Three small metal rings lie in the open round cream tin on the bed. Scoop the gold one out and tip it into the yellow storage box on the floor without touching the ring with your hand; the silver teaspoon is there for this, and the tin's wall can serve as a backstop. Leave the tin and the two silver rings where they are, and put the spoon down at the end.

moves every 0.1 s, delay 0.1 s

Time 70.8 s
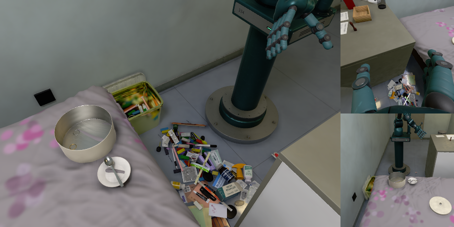C550 R583603395514555418402498482126t500424645i535574647m512574647r488574647l465574647

hold
R495502497500500502500
R487506492500499504500
R477510485500499507500
R468514481500499509500
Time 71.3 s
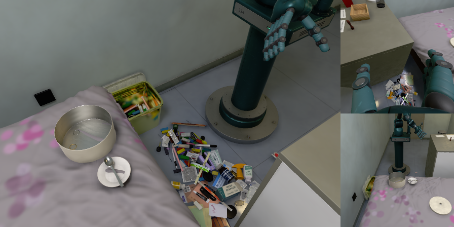C550 R580605393513556418402495481126t500424645i535574647m512574647r488574647l465574647

R461517477500499512500
R456519476501499513500
R453521475501499514500
R452521476501499514500
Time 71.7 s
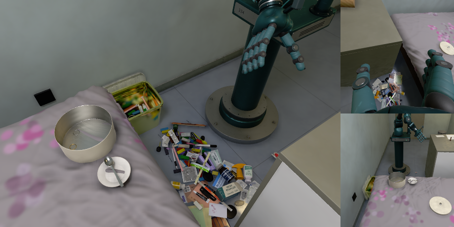C550 R564612384506558419404479479126t500424645i535574647m512574647r488574647l465574647

R451523477501499515500
R451522479502500515500
R451523481502500514500
R451523482502499514500
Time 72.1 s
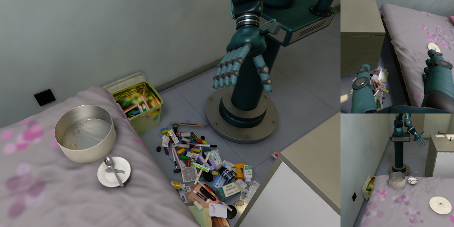C550 R547620376497560420410464477126t500424645i535574647m512574647r488574647l465574647

R450524483503499514500
R449524485503500515500
R449525486503500515500
R450525488503500514500
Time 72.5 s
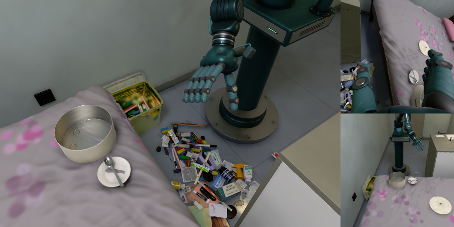C550 R524630369485561422420446473126t500424645i535574647m512574647r488574647l465574647

R450525490504500514500
R449526491504500514500
R450526493505500514500
R449527495505500514500
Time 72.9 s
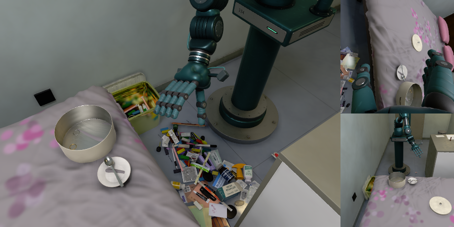C550 R504640365474561425431434469126t500424645i535574647m512574647r488574647l465574647

R449527497505500515500
R450527499505500514500
R450527500506500514500
R449528503507501514500
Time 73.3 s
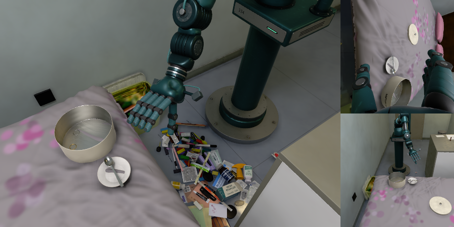C550 R484651364463561430445425464126t500424645i535574647m512574647r488574647l465574647

R453527504507501513500
R457524505506501512500
R465520506505501510500
R473516506504501508500
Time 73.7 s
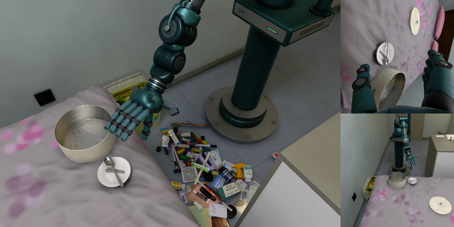C550 R465661365453560435458420457126t500424645i535574647m512574647r488574647l465574647

R484510504502500505500
R492505502501500503500
hold
hold
